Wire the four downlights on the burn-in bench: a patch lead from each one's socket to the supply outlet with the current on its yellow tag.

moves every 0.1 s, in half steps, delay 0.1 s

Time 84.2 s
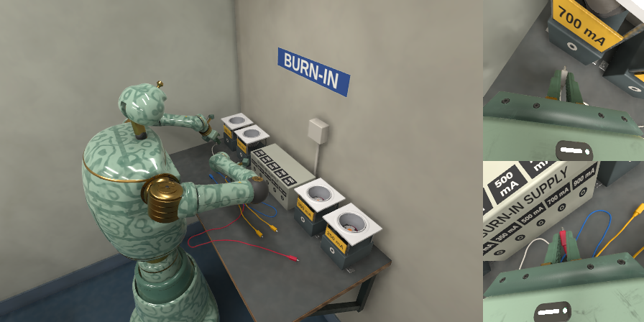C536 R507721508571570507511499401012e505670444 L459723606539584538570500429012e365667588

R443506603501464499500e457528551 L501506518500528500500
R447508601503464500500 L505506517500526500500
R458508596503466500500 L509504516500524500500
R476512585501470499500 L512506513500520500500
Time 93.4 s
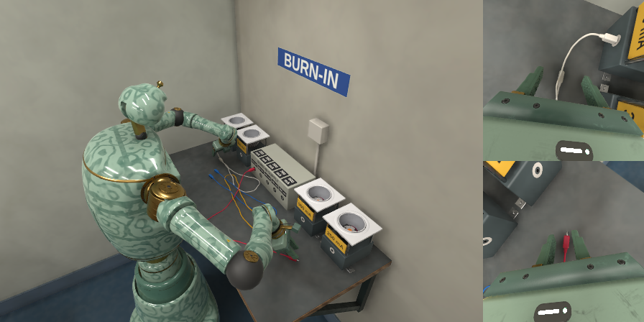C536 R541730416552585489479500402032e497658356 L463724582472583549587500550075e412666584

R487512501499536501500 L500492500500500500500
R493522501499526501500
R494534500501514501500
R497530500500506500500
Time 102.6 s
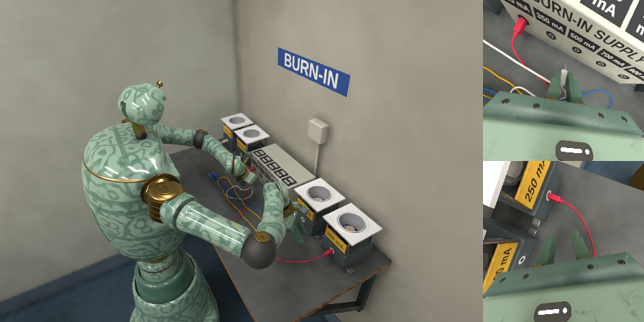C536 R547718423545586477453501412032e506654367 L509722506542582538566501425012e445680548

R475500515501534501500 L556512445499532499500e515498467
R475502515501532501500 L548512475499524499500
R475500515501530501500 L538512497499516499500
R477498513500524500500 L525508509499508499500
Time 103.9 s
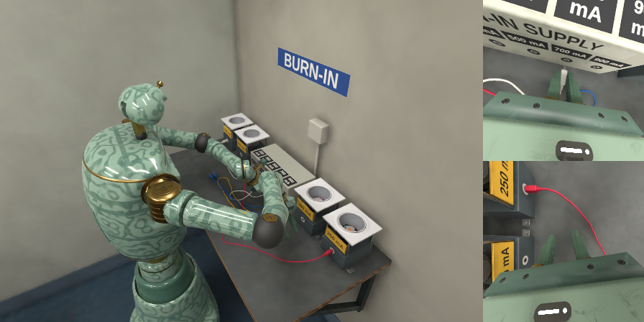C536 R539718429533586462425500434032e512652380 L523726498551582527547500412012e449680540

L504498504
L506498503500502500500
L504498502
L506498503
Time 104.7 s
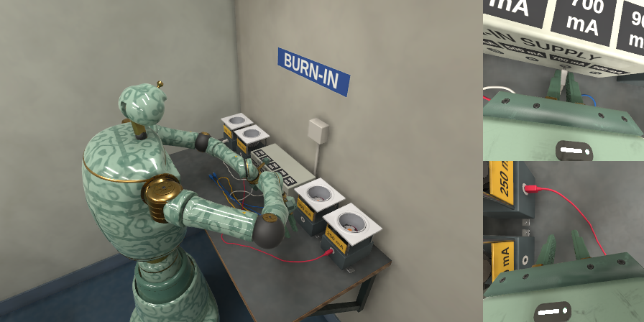C536 R539718429533586462425500434032e512652380 L526725499551582526545500411012e449679540

L519498512
L521498511
L519498512
L524498514
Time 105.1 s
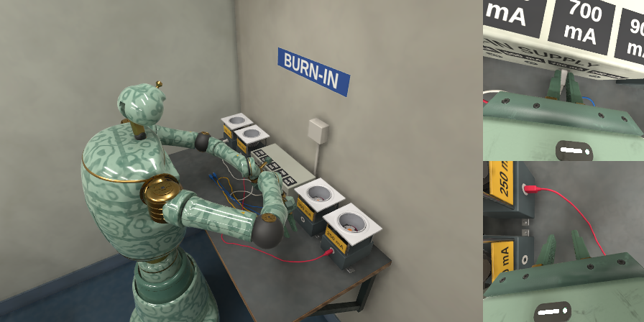C536 R538717429534586462425501434032e512652380 L527725500549583525545500411012e450678539

L525498515
hold
hold
L515498510
L504500504
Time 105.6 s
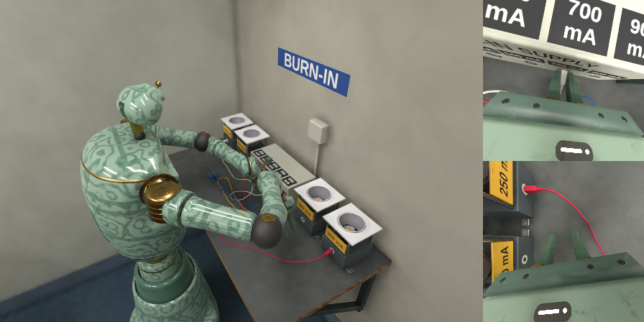C536 R538717429534586462425501434032e512652380 L527725500548584525545500411012e450678539

L499500501
L496498498
L496498498
hold
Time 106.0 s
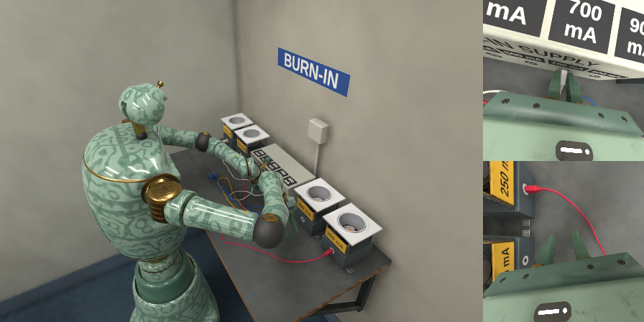C536 R539718429533586462425500434032e513652380 L527725500551582526545500411012e450679540

hold
L497498500500500500520
hold
L492492500500498500500
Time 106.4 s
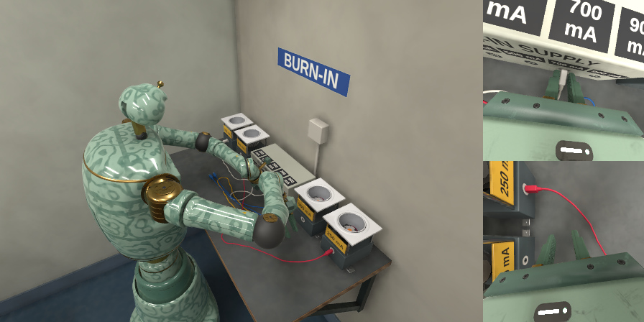C536 R539718429533586462425500434032e513652380 L527725500551582526545500411032e449679540

R499500501 L483484502500496500500
R493498510 L463472510500490500500
R485498522 L444466516499482501500
R472500543 L435470527499472501500
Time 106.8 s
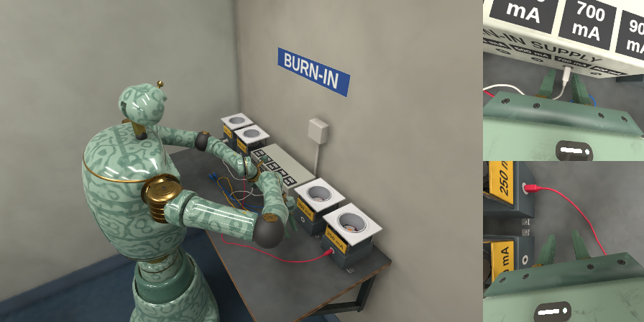C536 R538718430533586462425500434032e513652382 L521721501550582528549500413032e448679544

R460506562 L434478540500464503500
R454516573 L436486546500460503500
R454526573499500501500 L439490546499458501500
R463534560 L440492545499458501500e495474532
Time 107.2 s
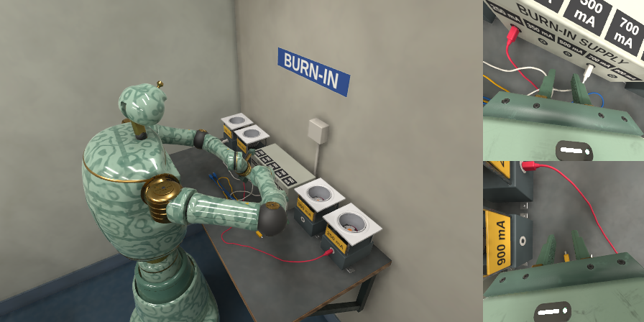C536 R531720441534586462425501434032e516652393 L510717508542583537567499426032e445679548

R473536544 L442492546500458503500e504442537
R481532529 L442492546498458504500e507418543
R485524519 L439496546497458503500e501422540
R491516511 L438498547497458503500
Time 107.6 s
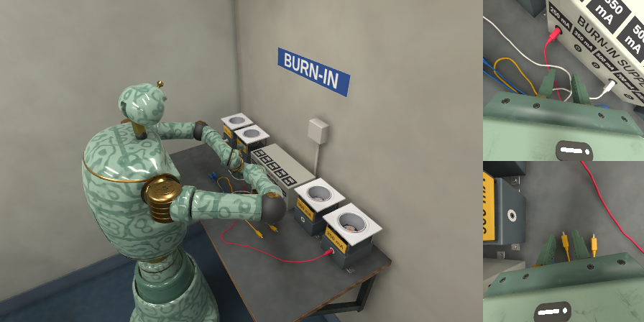C536 R525727452533586461425500434032e517656405 L498716518529583547586499448032e445669556

R494510505 L438500547499458501500
R499504501 L439504546499460501500
L440506545497460503500
L440510545497458503500
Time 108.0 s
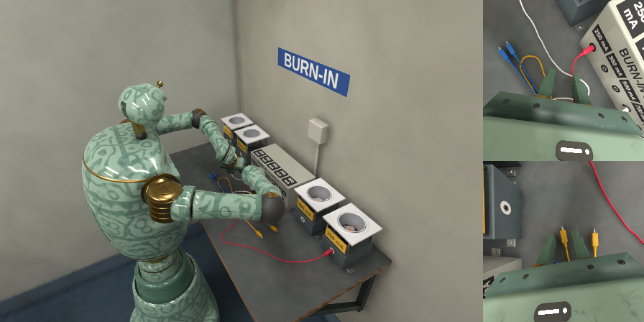C536 R524729453533586462425500434032e517658407 L485716528515584552597499475032e442659563

L440512545499458501500
L440512545499460501500e471488533
L440512545499460501500e465494536
L440516545499460501500
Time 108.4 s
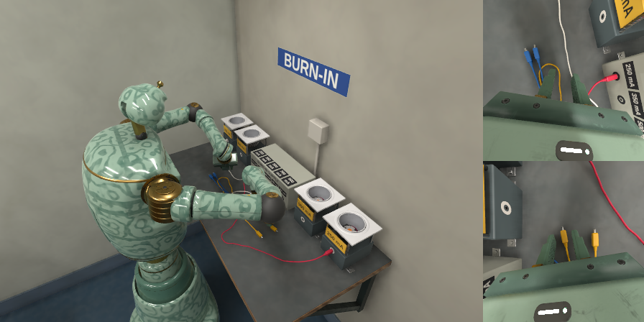C536 R524729453533586462425500434032e517658407 L473718538499585552600499504032e437654570

L440518545497460500500
L445522543497464500500
L449528539499468501500
L459528530499478501500
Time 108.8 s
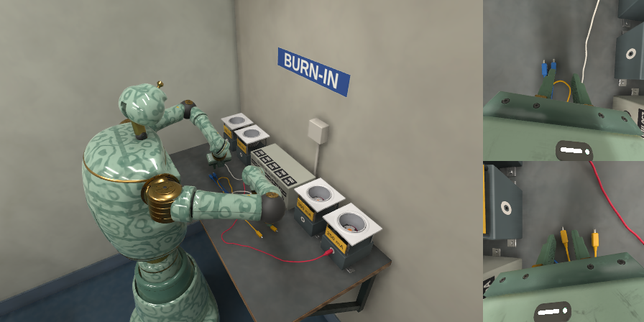C536 R524729453533586462425500434032e517658407 L461722547484586548595499532032e428654578

L472522520500486500500
L483516514500492500500
L490510507500496500500
L496504501500498500500
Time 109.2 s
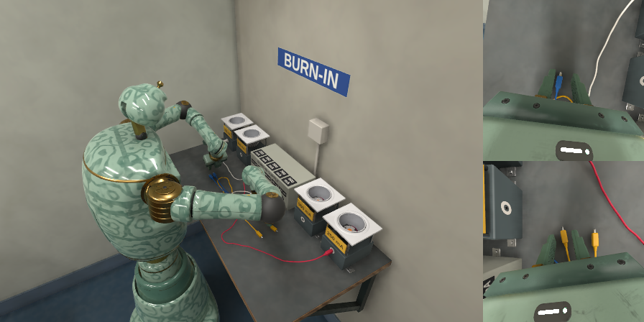C536 R524729453533586462425500434032e517658407 L454728553478586545590500544032e422657581

hold
L500498500
hold
L499500501
R501508499 L496506507
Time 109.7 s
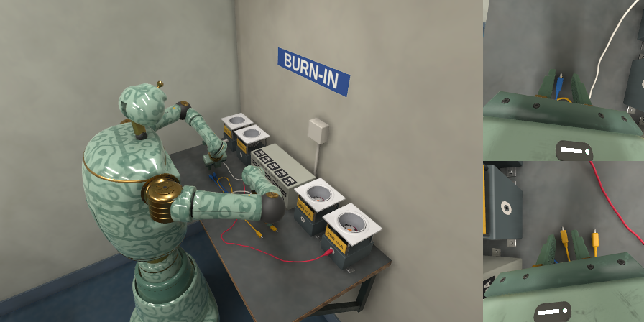C536 R524729453533586462425500434032e517658407 L454728553478586545590500544032e422657581

R503520500500502500500 L491516514500502500500
R503530500 L489528518
R500532500 L489536518500502500500
R500524500 L496530504e492530497
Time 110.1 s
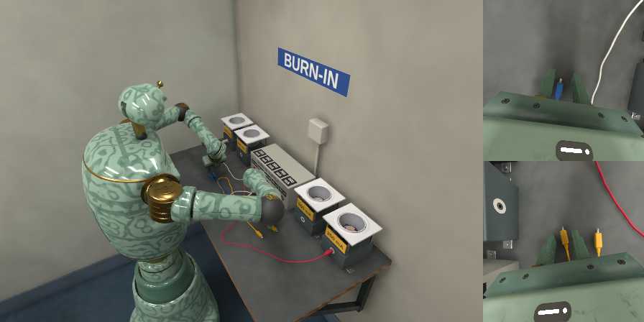C536 R525735453533586461424500435032e516661408 L452734556478586545590500543032e418661582

R500516500500500500491 L503522489
R500508500 L511512476
R499504499500500500477 L514504471
L514498471
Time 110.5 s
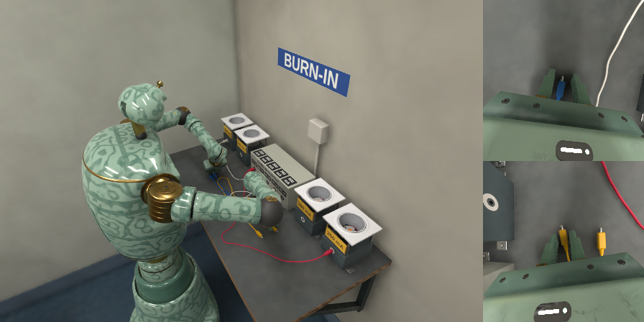C536 R525737453533586461424499435012e516663408 L453737553478586546590500543032e420664581

L512498472
L509500481
L505500487
L502498493
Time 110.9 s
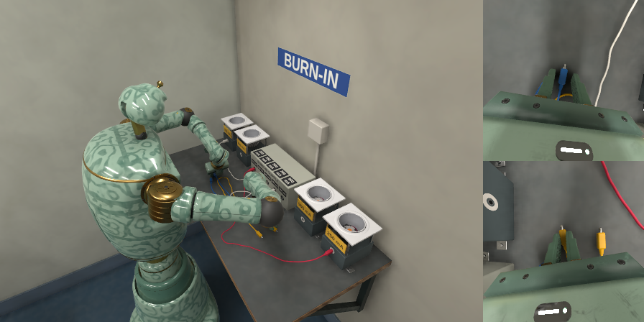C536 R525737453533586461424500435012e516663408 L456737548478586546590500543032e425664578

L500498497
hold
L500500500500500500491
hold
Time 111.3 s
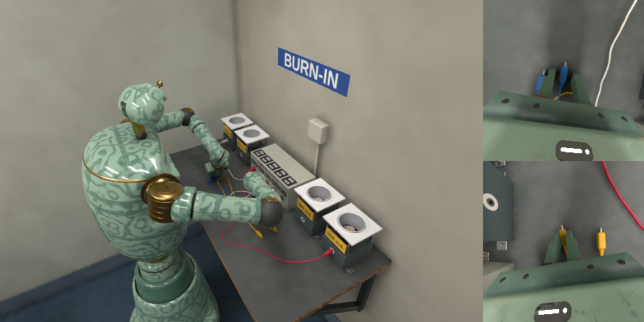C536 R525737453533586461424500435012e516663408 L456737548478586546590500543032e426664577

hold
hold
L499498499500500500477
hold
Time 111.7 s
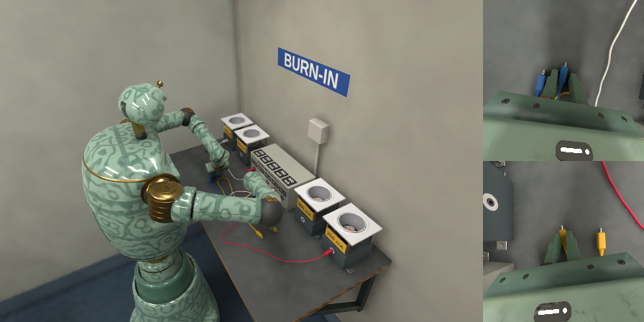C536 R525737453533586461424500435012e516663408 L456737548478586546590500543012e426664577

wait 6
R499502499
hold
hold
R499496501500496500500 L501494501500504500500
R497490503500490500500 L503486506500512500500
R498478507501482499500 L507476510500522500500
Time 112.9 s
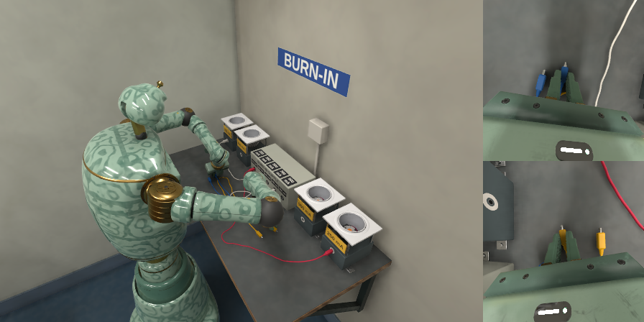C536 R524737453534586462425500433012e516663408 L456736548479586546591500541012e425663578

R498470513500474497500 L509470513501530501500
R497466517499470499500 L514468515503536500500
R496468520499466499500 L514470517501538499500
R496472523500466500500 L515474519500538500500
